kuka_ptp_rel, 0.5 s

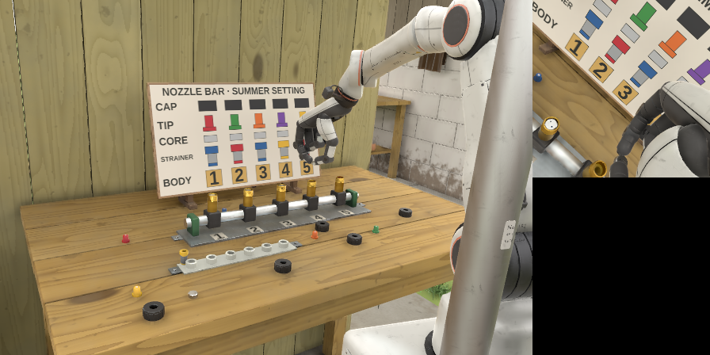R joints 3 15 93 8 51 -52, 693 40 146, -6 -3 -100, 91 41 -6, 3, tips 24 49 155, 26 81 157, 9 64 89, -15 61 80, -31 60 72. Torso joints 426. Base. Camera -432 534 467, 91 -29 -29, -29 -96 5

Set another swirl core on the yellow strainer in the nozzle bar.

PTP_REL {A1 -0.39, A2 0.86, A3 3.21, A4 3.02, A5 -4.36, A6 -1.20}
GRIP(0.0)
